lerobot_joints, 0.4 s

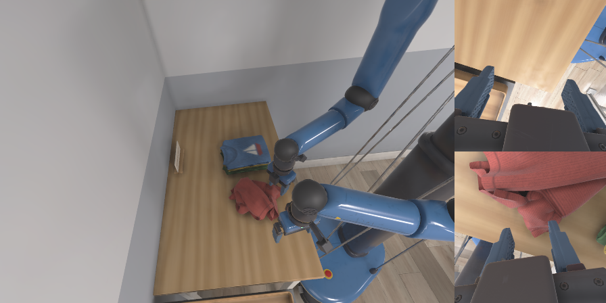R joints -25 -6 91 0 -85 -7, 363 -85 75, 0 0 -100, 53 -85 0, 48. L joints -17 -6 105 0 -99 -64, 383 121 153, 0 0 -100, -99 -16 0, 94. Torso joints 845. Base. Camera 563 336 815, -2 -65 -76, -99 11 -6
{"right_j1.pos": -24.9, "right_j2.pos": -6.0, "right_j3.pos": 90.8, "right_j4.pos": 0.0, "right_j5.pos": -84.8, "right_j6.pos": -7.0, "right_grip.pos": 51, "left_j1.pos": -17.4, "left_j2.pos": -6.2, "left_j3.pos": 105.0, "left_j4.pos": 0.0, "left_j5.pos": -98.6, "left_j6.pos": -63.5, "left_grip.pos": 100, "t1.pos": 845.0, "forward.pos": 0.0, "left.pos": 0.0, "turn_left.pos": 0.0}

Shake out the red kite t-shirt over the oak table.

{"right_j1.pos": -24.4, "right_j2.pos": -2.5, "right_j3.pos": 82.5, "right_j4.pos": 0.1, "right_j5.pos": -80.3, "right_j6.pos": -5.1, "right_grip.pos": 51, "left_j1.pos": -17.4, "left_j2.pos": -6.2, "left_j3.pos": 105.0, "left_j4.pos": 0.0, "left_j5.pos": -98.7, "left_j6.pos": -63.5, "left_grip.pos": 100, "t1.pos": 845.0, "forward.pos": 0.0, "left.pos": 0.0, "turn_left.pos": 0.0}
